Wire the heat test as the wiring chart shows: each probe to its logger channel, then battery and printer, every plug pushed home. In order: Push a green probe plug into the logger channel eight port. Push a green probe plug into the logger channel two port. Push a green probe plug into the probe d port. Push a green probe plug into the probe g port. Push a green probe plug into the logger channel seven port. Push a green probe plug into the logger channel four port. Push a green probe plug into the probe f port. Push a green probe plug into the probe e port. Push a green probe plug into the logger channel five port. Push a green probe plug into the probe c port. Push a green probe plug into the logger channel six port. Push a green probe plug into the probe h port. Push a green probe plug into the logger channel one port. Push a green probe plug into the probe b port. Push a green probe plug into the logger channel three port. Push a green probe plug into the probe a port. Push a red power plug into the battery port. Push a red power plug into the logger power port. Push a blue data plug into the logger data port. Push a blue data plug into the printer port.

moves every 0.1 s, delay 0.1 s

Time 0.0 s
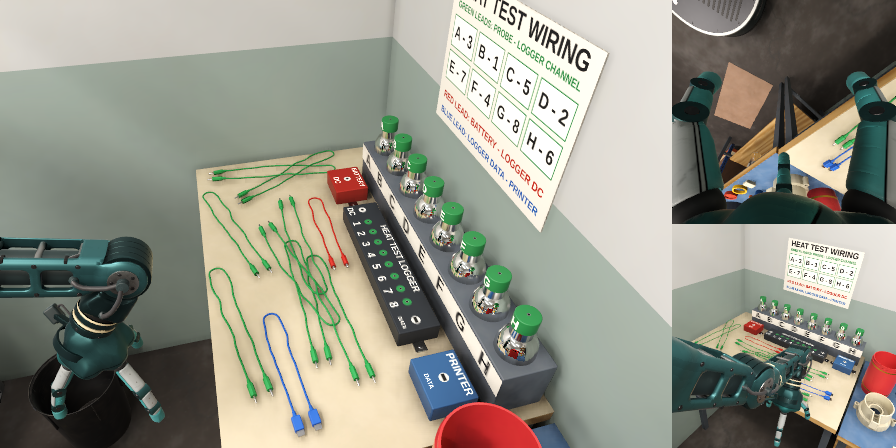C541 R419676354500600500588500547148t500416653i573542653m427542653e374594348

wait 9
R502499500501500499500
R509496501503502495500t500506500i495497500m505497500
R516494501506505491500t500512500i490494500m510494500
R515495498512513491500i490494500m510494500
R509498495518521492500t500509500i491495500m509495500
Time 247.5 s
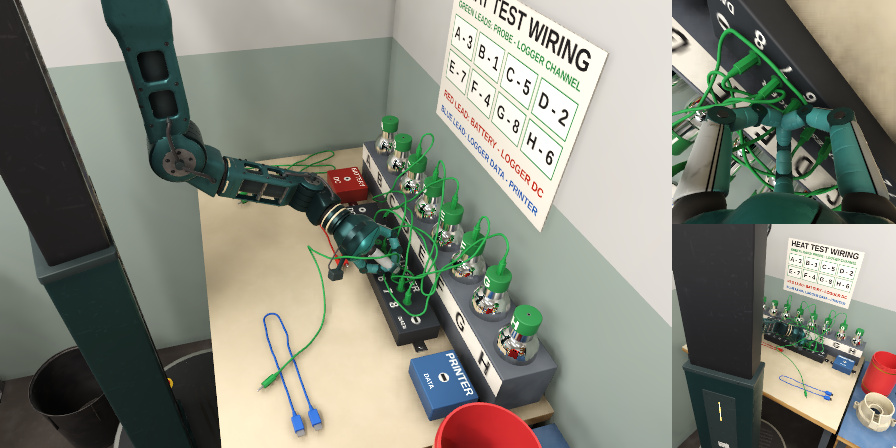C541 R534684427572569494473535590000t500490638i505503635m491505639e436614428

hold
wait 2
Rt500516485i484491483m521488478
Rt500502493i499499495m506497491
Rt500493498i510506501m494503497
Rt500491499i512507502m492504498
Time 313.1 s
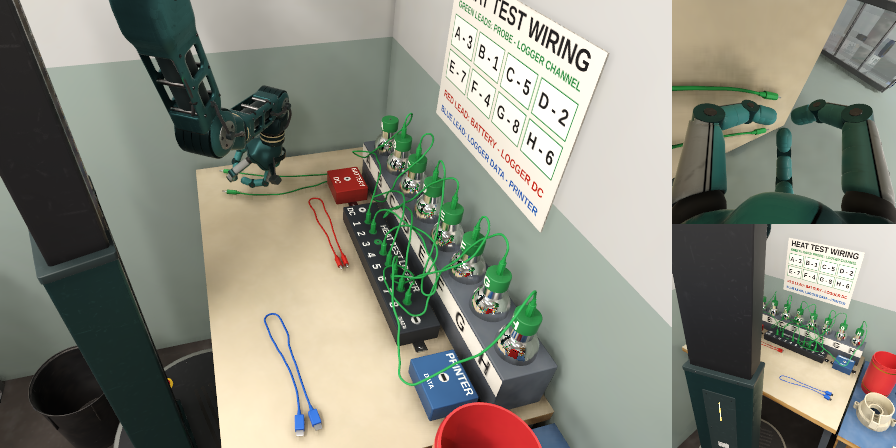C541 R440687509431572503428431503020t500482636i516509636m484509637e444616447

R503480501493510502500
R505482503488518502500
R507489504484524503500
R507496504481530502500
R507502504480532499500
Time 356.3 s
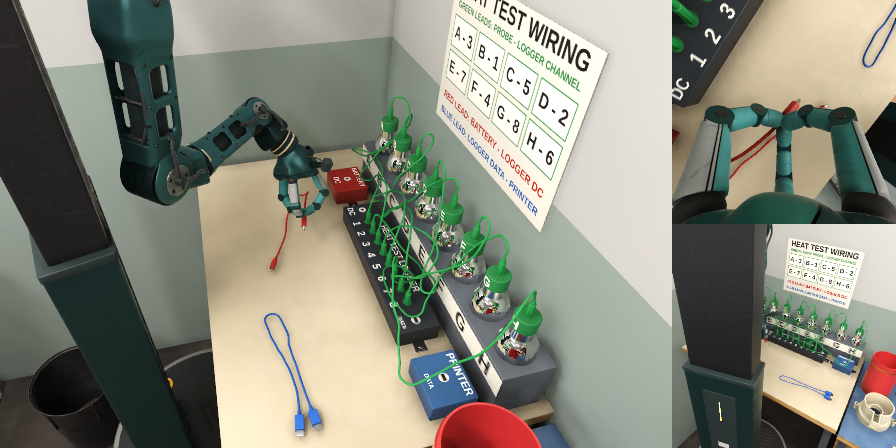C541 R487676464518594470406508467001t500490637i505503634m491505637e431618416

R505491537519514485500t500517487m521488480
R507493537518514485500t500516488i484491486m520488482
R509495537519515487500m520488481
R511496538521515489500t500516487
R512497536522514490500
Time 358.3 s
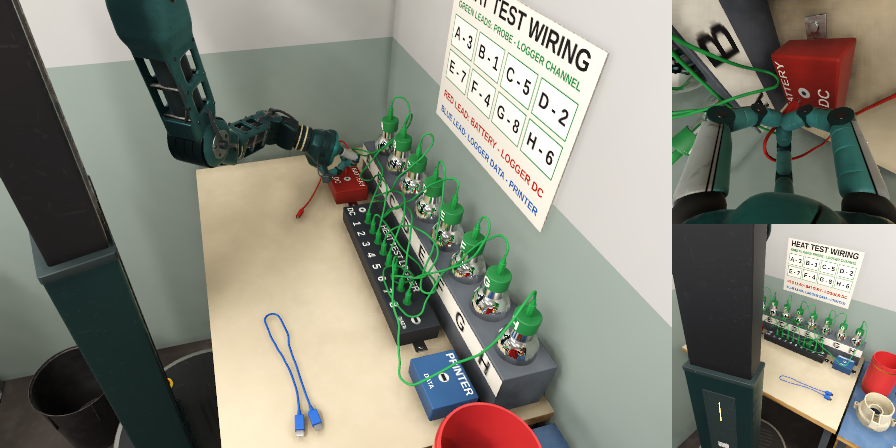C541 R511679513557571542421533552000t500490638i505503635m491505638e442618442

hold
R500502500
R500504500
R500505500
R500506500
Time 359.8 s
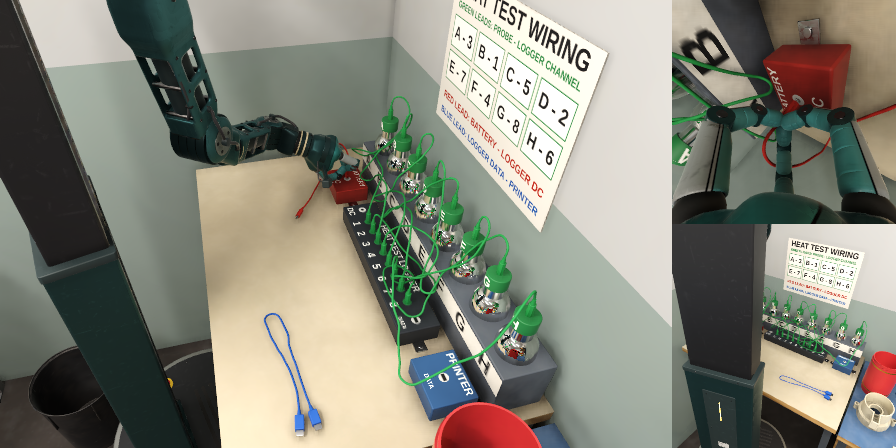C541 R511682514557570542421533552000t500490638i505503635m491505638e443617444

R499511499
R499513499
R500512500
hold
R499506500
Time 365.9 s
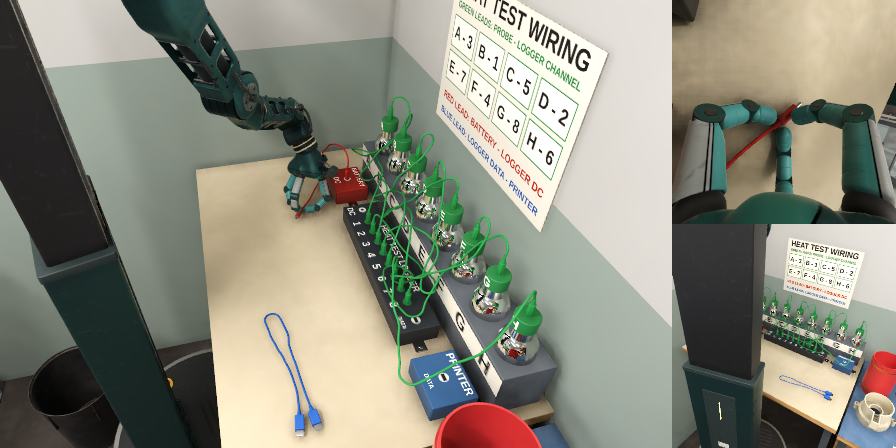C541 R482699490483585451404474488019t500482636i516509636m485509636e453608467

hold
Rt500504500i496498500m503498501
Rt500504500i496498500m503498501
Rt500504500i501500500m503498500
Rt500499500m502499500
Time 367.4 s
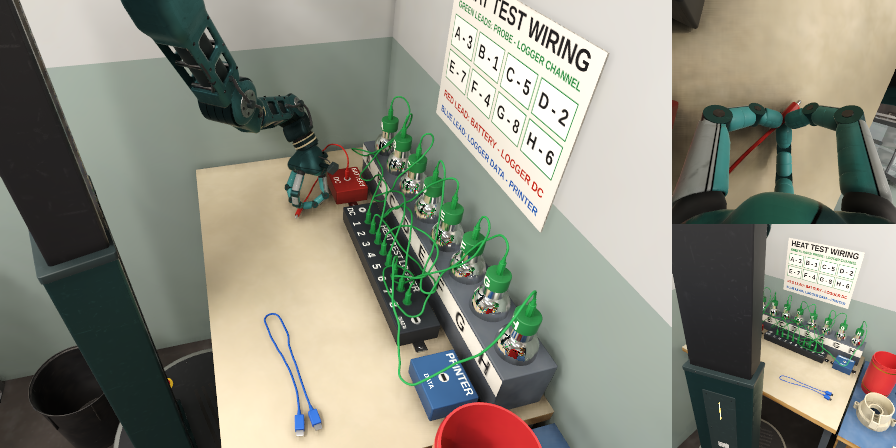C541 R482696490483585450404474489005t500489636i508505634m490506636e452610463

R499485500t500505497m508496495
R500485500t500506496i495497497m508495494
R500491499t500506496m509495494
Rt500507496i496497498m510494493
R500500500t500508495i495497497m510494492
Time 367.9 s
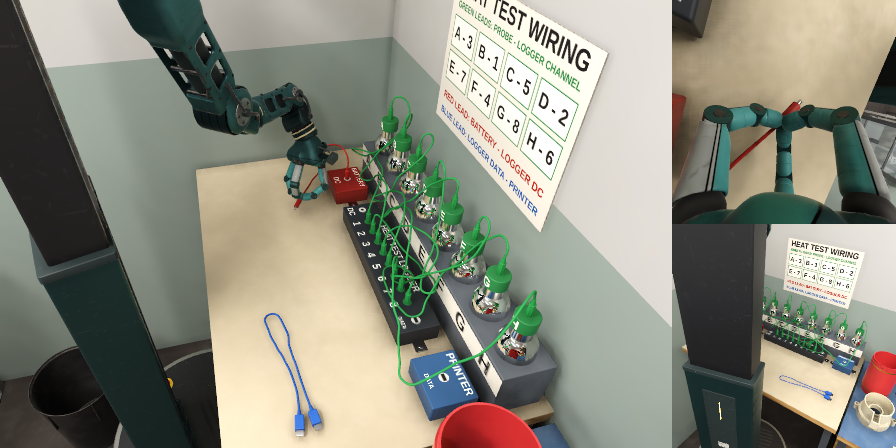C541 R481690490483585450404474489002t500489636i505503633m491505636e450612460

Ri494497496m511494491
Rt500509494i494496495m512493490
Rt500510494i493496495m513493490
R501494499500501498500t500510493i492496494m514492489
R501484499502504495500
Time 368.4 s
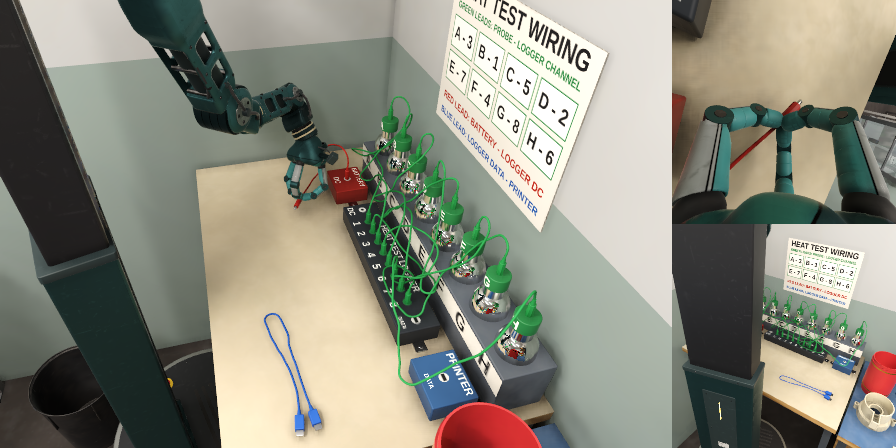C541 R482689490483585450404475489001t500490636i505503633m491505637e450612460

R501479497504508490500t500511492i491495492m515491487
R502481495506513483500t500512492i490494492m516491487
R503485493508516478500t500512491i490494491m516491486
R505486493510519475500t500513490m517490485
R508485493511521475500t500514490i488493490m518490484
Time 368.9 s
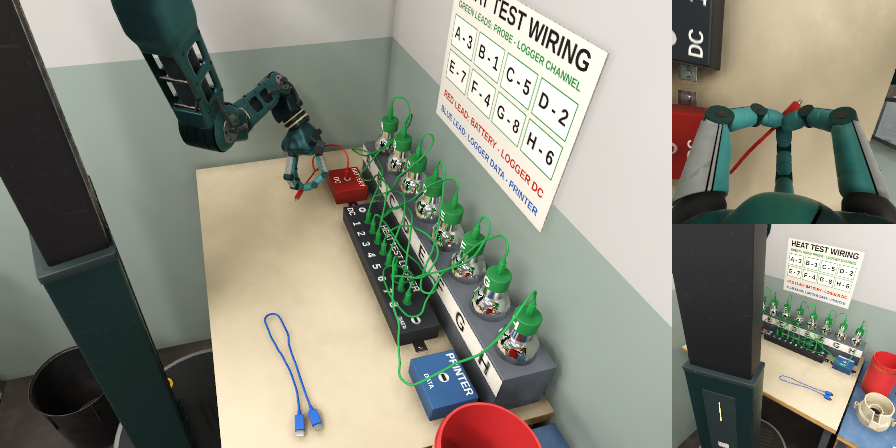C541 R484680488502594465401507512001t500490637i505503633m491505637e444616449

R510483492510521475500t500514489i488493489
R513484490510520474500t500515489i487493489m519489483
R515487488510517473500i487492488m520489482
R517490488512514473500t500516488i486492487m520488481
R519493489515513473500t500516487i485491486m521488480
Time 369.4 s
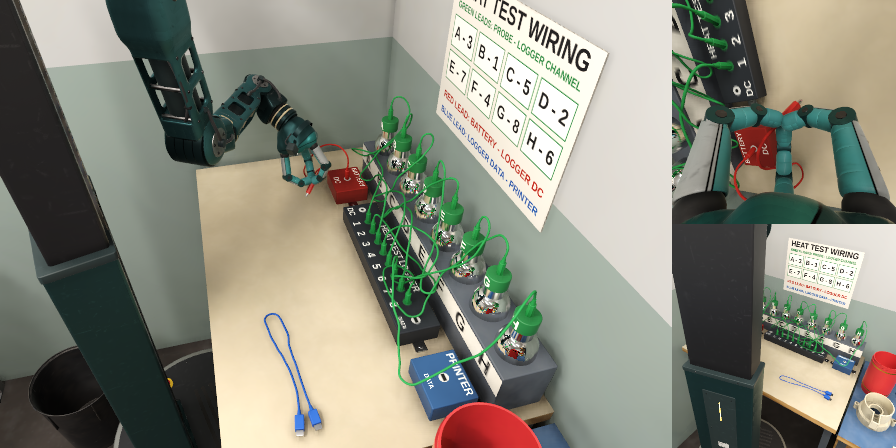C541 R492672483538590479424543549001t500490637i505503634m491505638e440618440

R521495491517513475500t500517486i485491485m522488479
R522496493519515477500m522487478
R525498496520516480500t500518486i484491484
R529501498520516482500t500518485i483490483m523487477
R532506500516514485500t500519485m524486476
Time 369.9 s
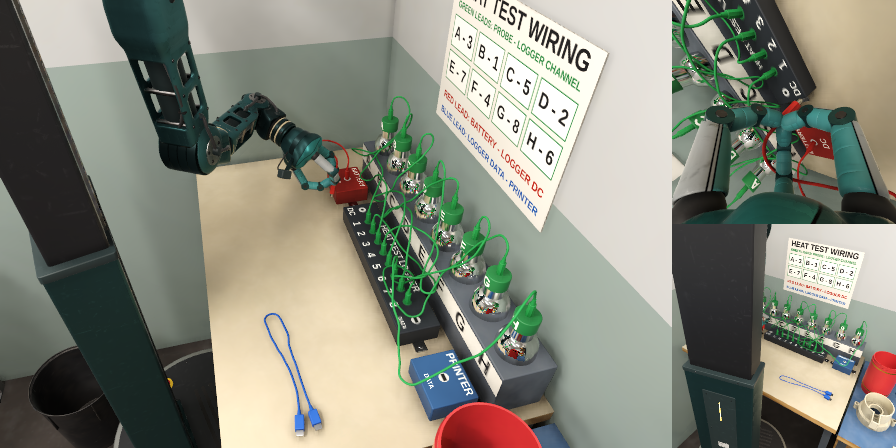C541 R506670480568573493462544581001t500490637i505503634m491505638e440618438

R533512502511510490500t500517486i485491485m522487479
R529518503507506494500t500519484i483490482m524486475
R521521502t500520483i481489480m525485473
R512516501t500521482i481489479m526485472
R505507501i480489479
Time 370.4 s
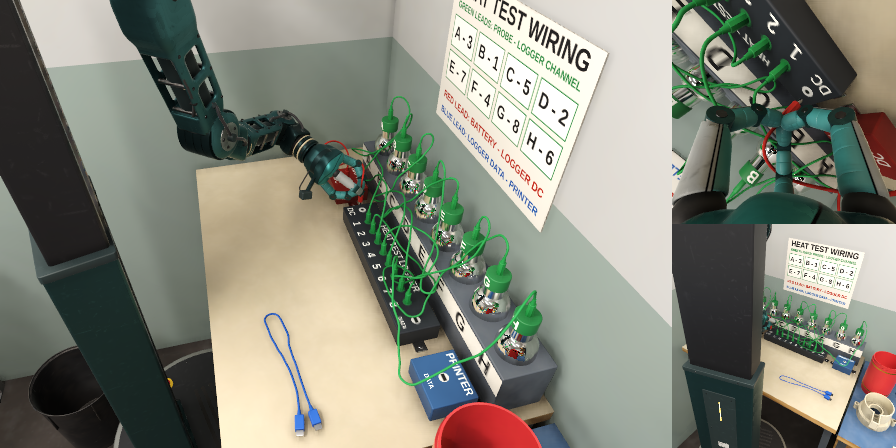C541 R520678481575566494475537589000t500490637i504503634m491505638e446616448

Rt500520483i481489480m525485473
R499500500t500517486i485491485m522488479
R499500500501500500500t500517487i485492486m521488480
hold
R500500500
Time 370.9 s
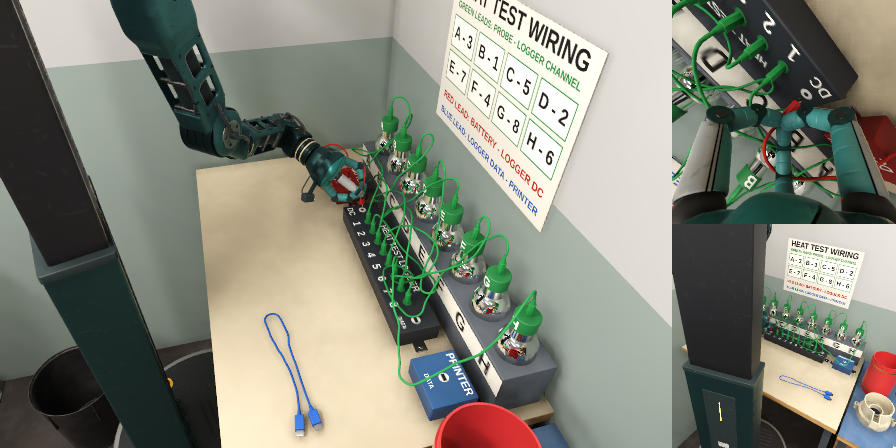C541 R520679481575566494475536590000t500490637i504503634m491505638e446616448

R500501500500500499500
R500503501501500497500
R500505501502500496500
R501506501
R501506500
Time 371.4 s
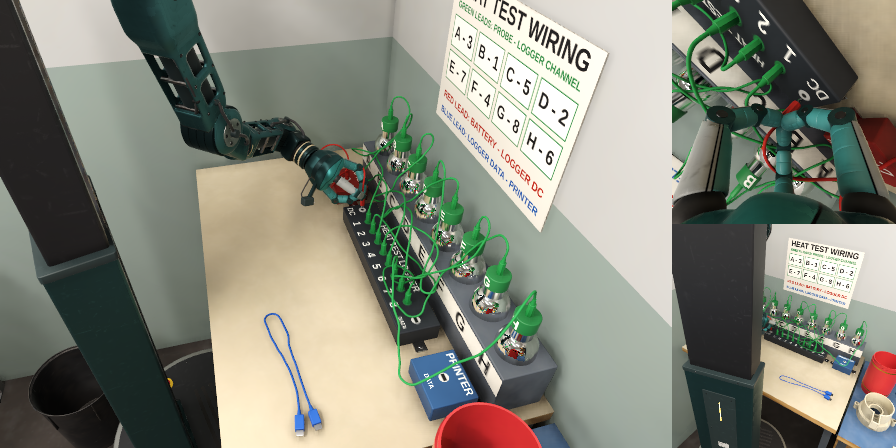C541 R520681482578563495476536590000t500490638i505503634m491505638e447615450

R500508500
R500507500
R500504500t500518486i484491485m522487478
R500503500500500501500t500520484i482490482m524486475
Rt500521481i480489478m526485471
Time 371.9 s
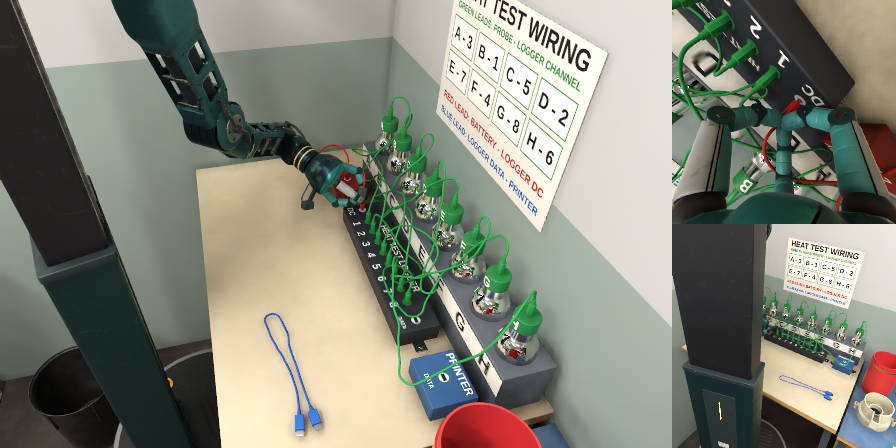C541 R520682481578562495477536590000t500490638i505503634m491505638e448615451

Rt500522481i479488477m527484470
R500504500500500502500
R500506500500500504500
R500509500501500505500
R500512500501500504500
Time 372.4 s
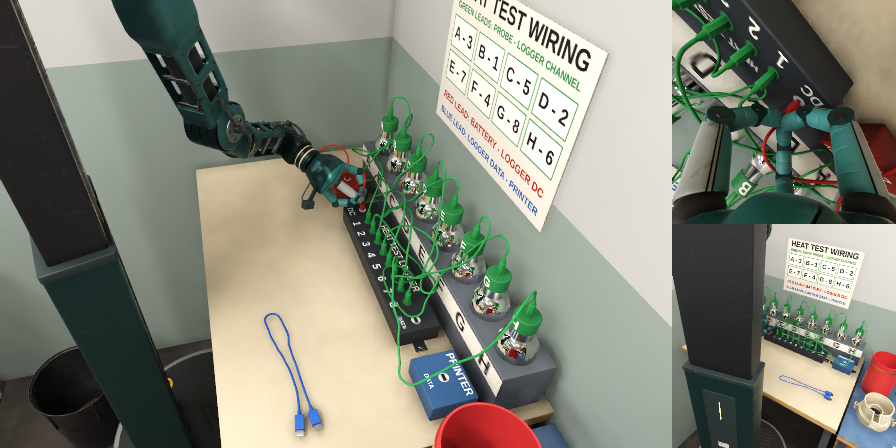C541 R520683482576565495476534591000t500490637i505503634m491505638e448615451

R500512500500500503500
hold
R500509500
R500504500
R500501500
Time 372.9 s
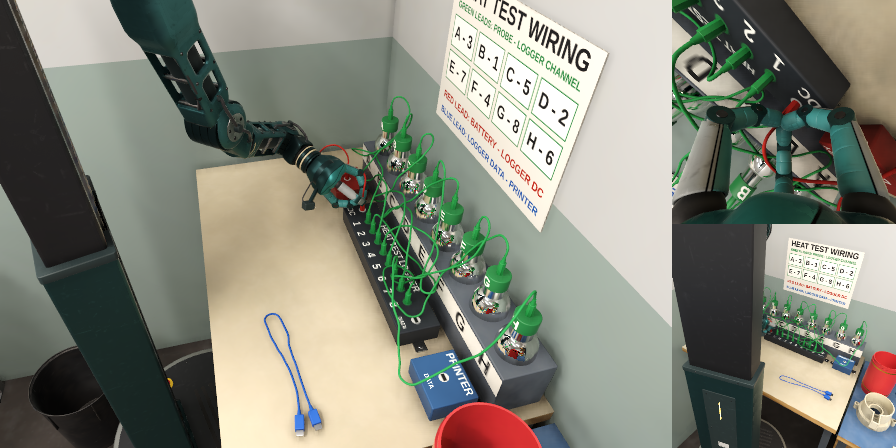C541 R520684481575566495475534591000t500490637i504503634m491505638e448615451

R500499500
R499498500
hold
Rt500521482i481489479m526485472
R500498501t500522480i479488476m527484469
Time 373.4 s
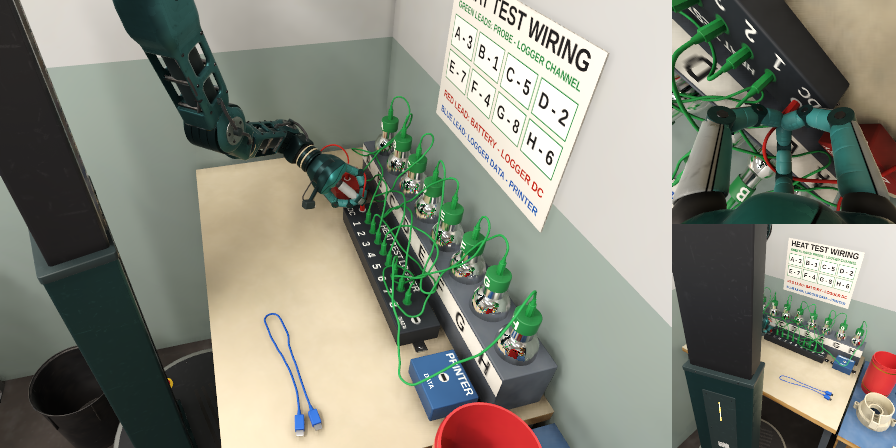C541 R520684481574567495475534591000t500490638i505503635m491505639e448615450

hold
Rt500520482i481489479m525486472
R500499500t500509490i492495490m514492485
Rt500496496i506503499m499501495
Rt500491499i511507502m493504498
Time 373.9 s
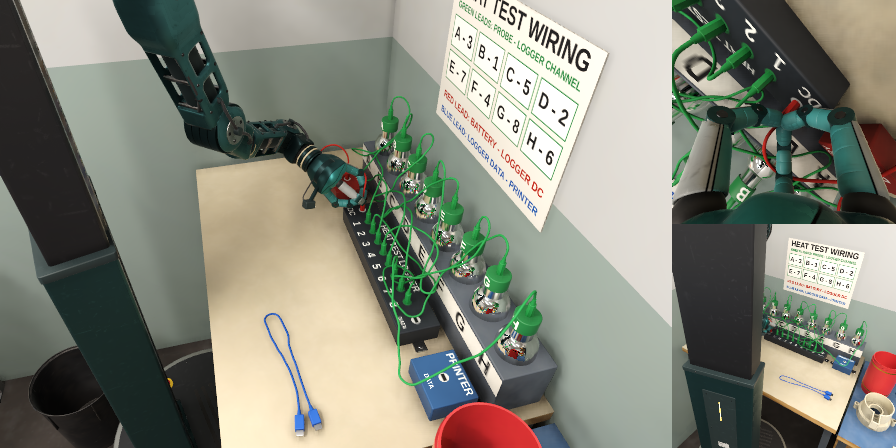C541 R520684482574567495475534591001t500490636i505503634m491505637e448615451

R499499500t500490500m492505499
Rm491505501
Rt500498500m493504500
Rt500501500m495503501
hold
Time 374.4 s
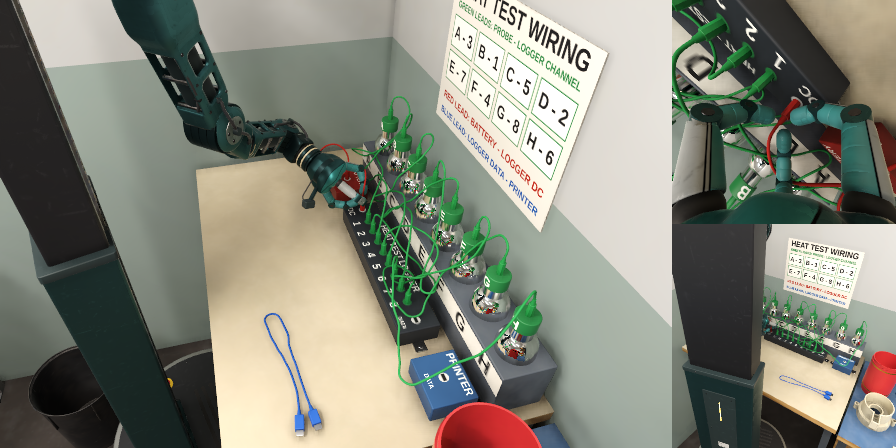C541 R520683482574567495475534591022t500481636i515508636m481511636e448615450

R500500500i502501501m499500501
hold
Rm501499500
R495494500i502501501m502499500
R488483501501500500500
R481475497505502500500m502499501
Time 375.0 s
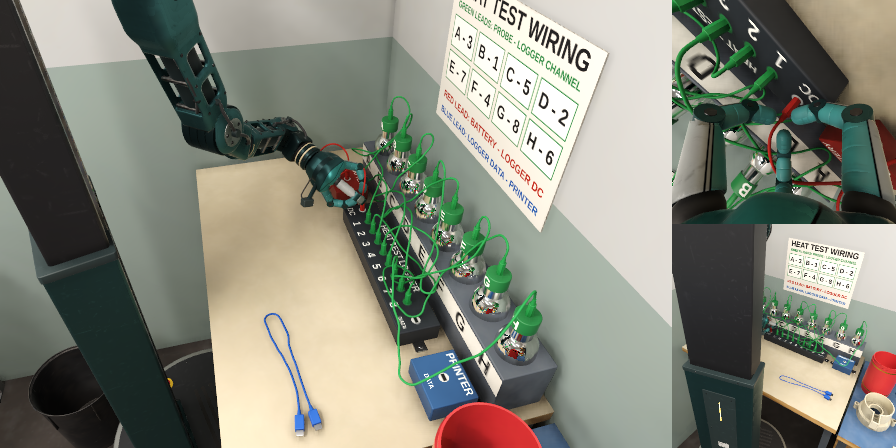C541 R517680482574567496475533591022t500482636i516509637m482510636e446616447

R478473489511507500500i500500499m502499501
R478475479517511500500m501499500
R481479472521514500500
R485483467523516500500
R489487464522518501500
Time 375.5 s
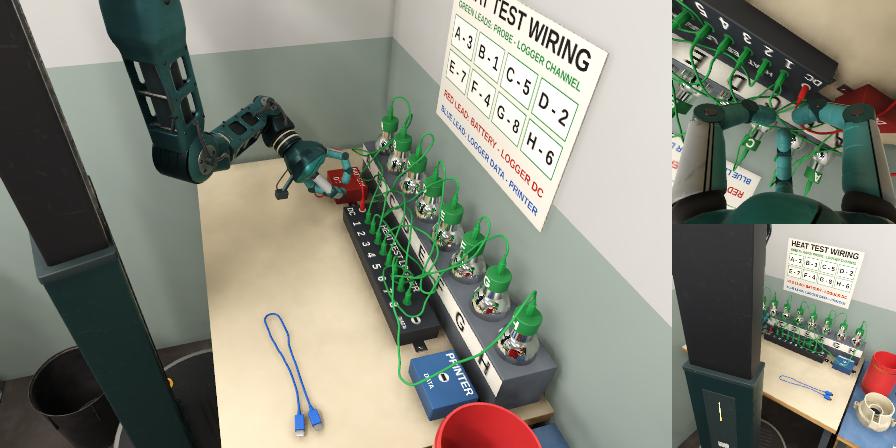C541 R506667468573568503498498600021t500482636i516509636m484509637e436619427

R492490463520520501500i500500501
R493494462518522501500
R494498460517524501500
R495502460515525501500
R494504461513525501500
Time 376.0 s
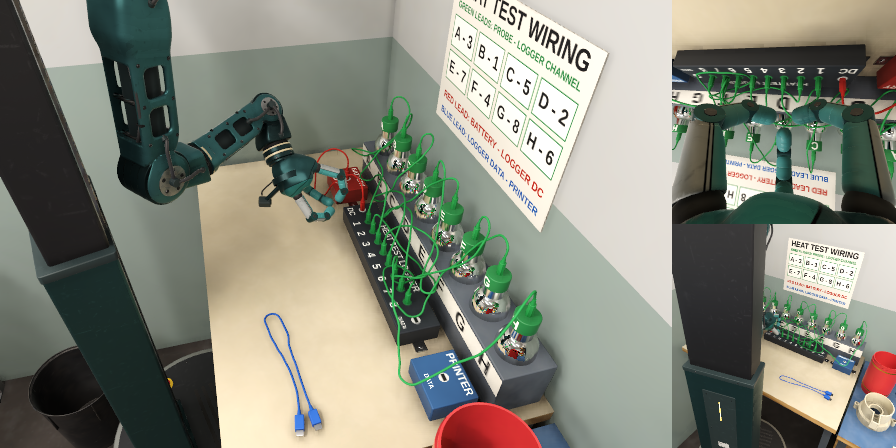C541 R503665449571570496536469588021t500482636i516509637m484509637e427617416

R493506461512526501500
R493508463511526501500
R492510464510527501500
R491510465510528501500
R490510466509528500500
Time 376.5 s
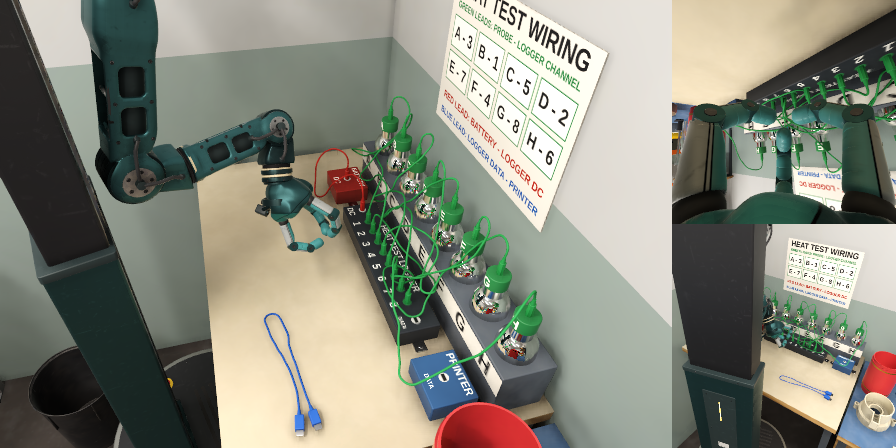C541 R499670428563574477572455552021t500482636i516509637m484509637e418616417

R489511467509529500500
R489511468509529499500
R489511468508530498500
R489511469507530498500
R491510469507530497500
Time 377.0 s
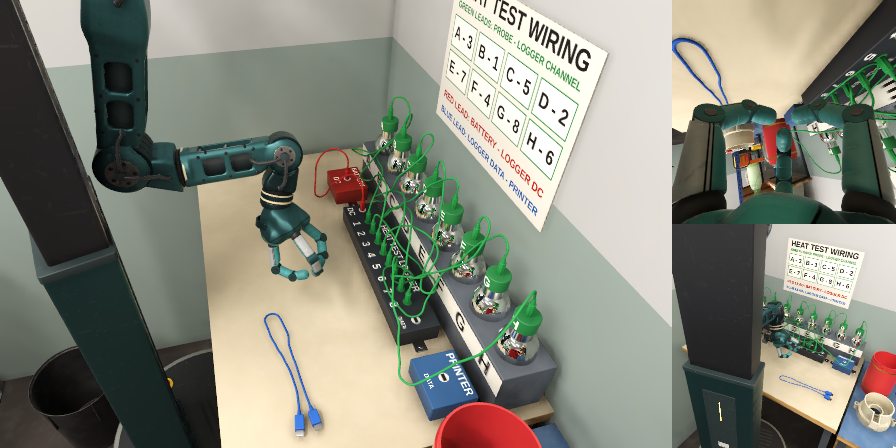C541 R492676410547578459586448499021t500482636i516509637m484509637e415616425

R492509469506530496500
R493508468506531496500
R494507467505530495500
R495506465504530493500
R495506465504530492500
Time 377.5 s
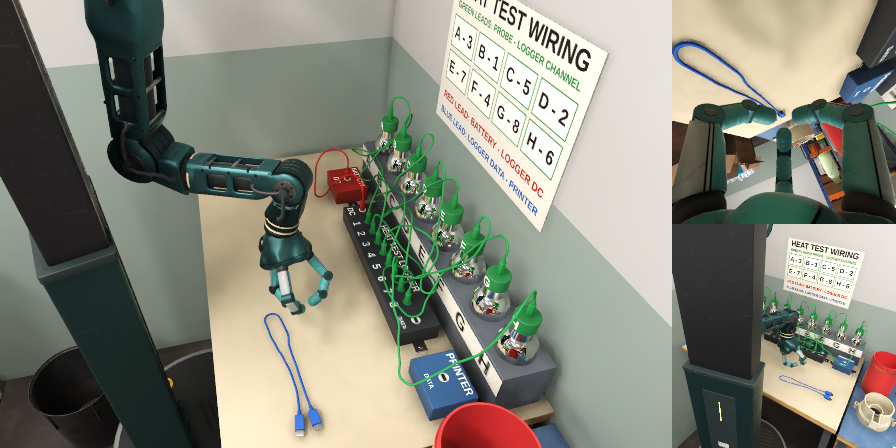C541 R488680392527580446565444449021t500482636i516509637m484509637e421617433

R496505464504529492500
R496505465504528491500
R497505466504529488500
R498504468504529486500
R500504471505529484500
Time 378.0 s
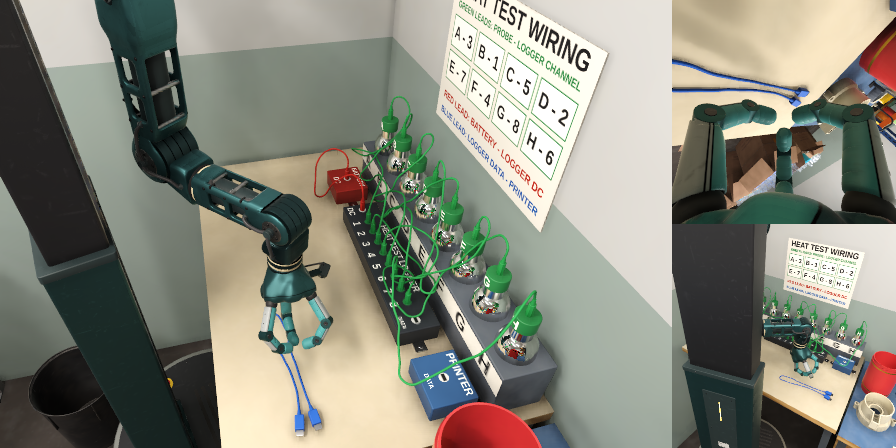C541 R486683373512581443516442420021t500482636i516509637m484509637e431619433

R502505476506528482500
R504505480507528480500
R506504484507527479500
R508505488507525479500
R508506490507522481500
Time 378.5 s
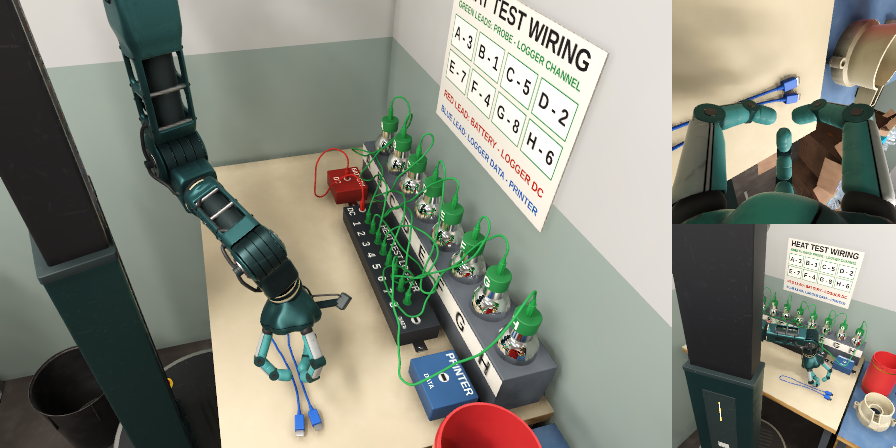C541 R490687362514585449450462423021t500482636i516509637m484509637e434619431

R507509492506517485500
R506513493504512489500
R504512495502507493500
hold
R500501500500501500500
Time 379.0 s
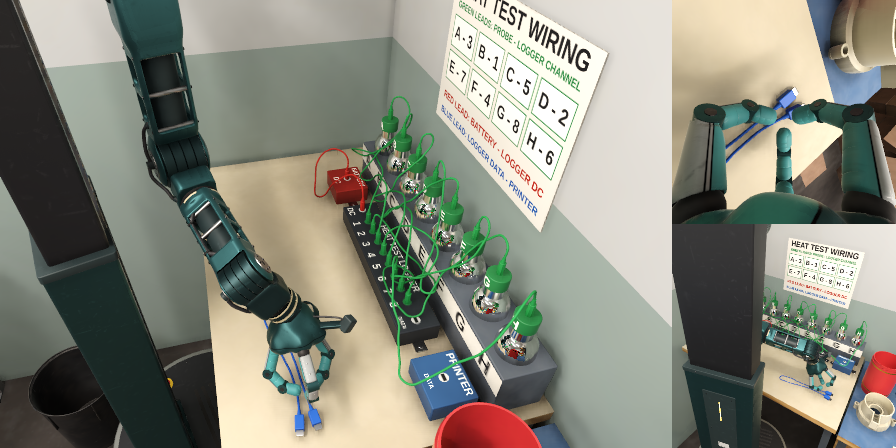C541 R492691360518585451433474430021t500482636i516509637m484509637e436619430

hold
hold
hold
R504500496503499491500
R509500492506499483500
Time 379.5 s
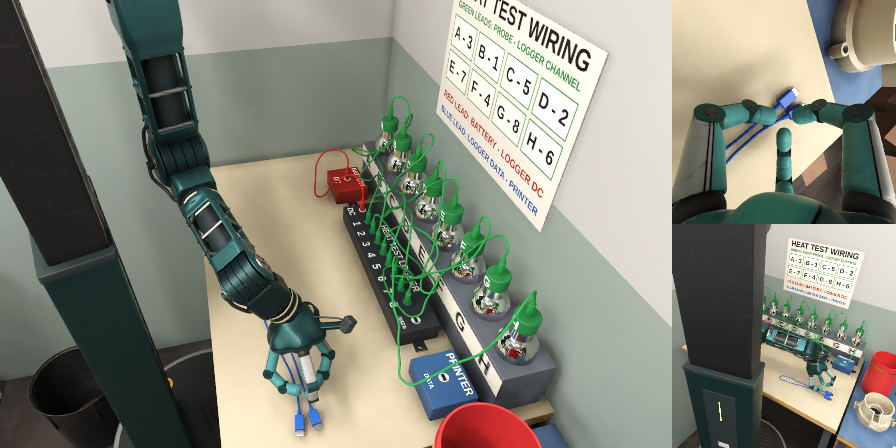C541 R493691359526585453431482430021t500482636i516509637m484509637e436619429

R511499490508499479500
R511499490508499479500
R511499490507499479500
R510500490507499481500
R506503494504499488500
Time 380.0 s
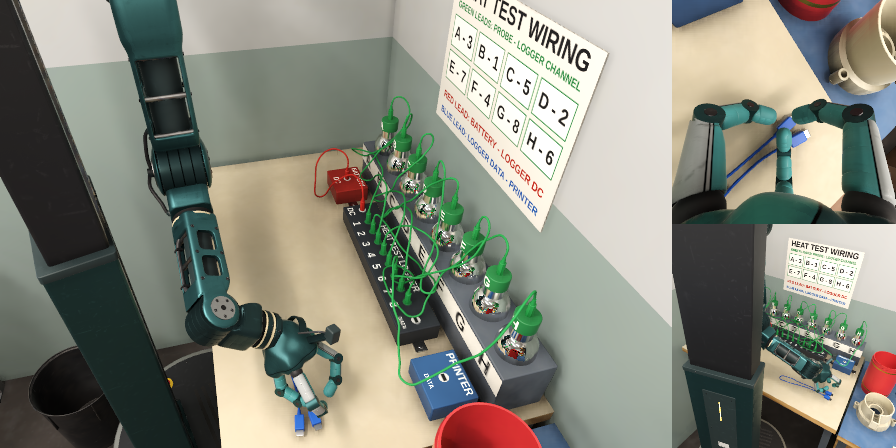C541 R500691354556575465432517428021t500482636i516509637m484509637e440618418

R502506498
R500508501
R499508500500500500500
R496507499
R493506498
